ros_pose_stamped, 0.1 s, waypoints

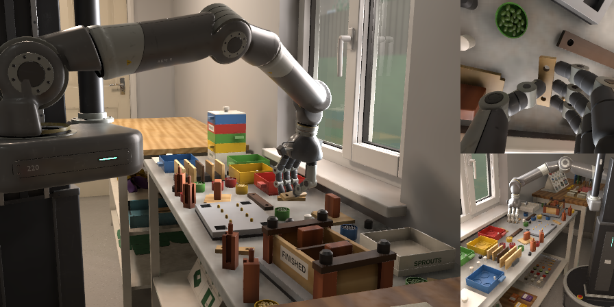R 5 738 820, -17 1 -99, -98 5 17, 9, tips 0 1 171, 30 33 178, 0 33 178, -30 33 178. Base. Camera 922 -227 1176, -78 60 -18, 61 79 0
pose: {position: {x: 0.0048, y: 0.7382, z: 0.8203}, orientation: {x: 0.687, y: -0.722, z: -0.064, w: 0.057}}
gripper: {position: 0.0092}
thumb: {thumb_x: 0.0000, thumb_y: 0.0008, thumb_z: 0.1711}
index: {index_x: 0.0303, index_y: 0.0334, index_z: 0.1781}
middle: {middle_x: 0.0000, middle_y: 0.0334, middle_z: 0.1781}
ring: {ring_x: -0.0303, ring_y: 0.0334, ring_z: 0.1781}
base: {forward: 0.0000, left: 0.0000, turn_left: 0.000}

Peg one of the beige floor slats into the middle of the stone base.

pose: {position: {x: 0.0109, y: 0.7029, z: 0.8254}, orientation: {x: 0.664, y: -0.746, z: -0.038, w: 0.036}}
gripper: {position: 0.0000}
thumb: {thumb_x: 0.0000, thumb_y: 0.0060, thumb_z: 0.1673}
index: {index_x: 0.0303, index_y: 0.0278, index_z: 0.1772}
middle: {middle_x: 0.0000, middle_y: 0.0274, middle_z: 0.1771}
ring: {ring_x: -0.0303, ring_y: 0.0280, ring_z: 0.1776}
base: {forward: 0.0003, left: 0.0000, turn_left: 0.001}
